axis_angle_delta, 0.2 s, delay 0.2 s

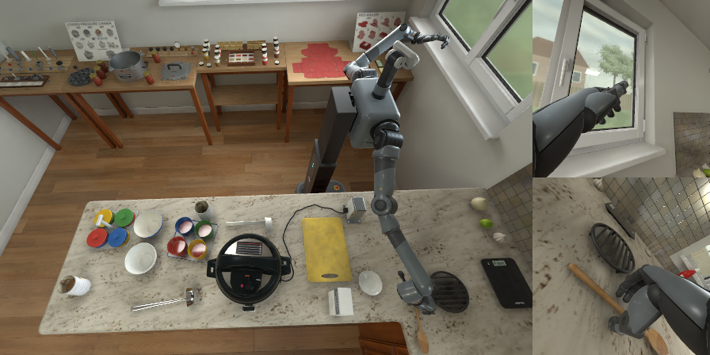R 182 -862 19, 5 -21 -98, 99 -13 8, 37, tips 17 17 123, 26 71 125, 6 71 124, -15 70 121. L 506 400 441, 31 -86 -41, -75 5 -66, 0, tips 67 -95 80, 27 -81 105, 6 -85 111, -16 -79 106. Base. Camera -491 -913 1272, 0 51 -86, 100 -2 -1

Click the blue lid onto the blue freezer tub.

right position: -0.1 0.5 4.2; gripper: 3.8; thumb: 0.0 -0.1 0.0; index: 0.0 0.0 -0.1; middle: 0.0 0.1 0.0; ring: 0.0 0.2 0.0
left position: 0.0 0.0 0.0; index: 0.0 0.0 -0.1; middle: 0.0 0.0 -0.1; ring: 0.0 0.1 0.0
base: 0.0 0.0 0.0
